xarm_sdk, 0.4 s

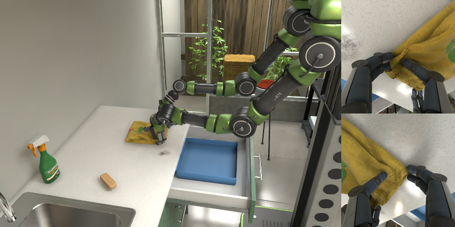R 711 -88 163, 14 13 -98, -70 -68 -20, 42, tips 0 -32 145, 12 27 146, -12 27 146. L 713 50 162, 15 -12 -98, 75 -63 19, 19, tips 0 18 141, 12 -19 143, -12 -18 143. Base. Camera 331 1169 994, 22 -84 -50, -97 -23 -5
right.set_servo_cartesian([711.0, -88.1, 162.9, -168.7, -0.3, -45.9])
right.set_gripper_position(283)
right.move_thumb(0.0, -32.4, 145.4)
right.move_index(11.5, 26.7, 146.0)
right.move_middle(-11.5, 26.8, 145.9)
left.set_servo_cartesian([712.6, 50.5, 162.5, 168.9, 0.1, 50.0])
left.set_gripper_position(128)
left.move_thumb(0.0, 17.9, 140.6)
left.move_index(11.5, -18.6, 143.0)
left.move_middle(-11.5, -17.7, 142.7)
base.move(0.0, 0.0, 0.0)

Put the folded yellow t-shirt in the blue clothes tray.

right.set_servo_cartesian([712.0, -86.2, 162.2, -167.3, -0.1, -45.9])
right.set_gripper_position(0)
right.move_thumb(0.0, -3.7, 136.5)
right.move_index(11.5, 0.1, 139.4)
right.move_middle(-11.5, 0.3, 139.4)
left.set_servo_cartesian([714.3, 49.3, 162.4, 167.6, 0.2, 50.0])
left.set_gripper_position(9)
left.move_thumb(0.0, 11.8, 141.6)
left.move_index(11.5, -9.9, 143.8)
left.move_middle(-11.5, -8.8, 143.9)
base.move(0.2, 0.0, 0.0)
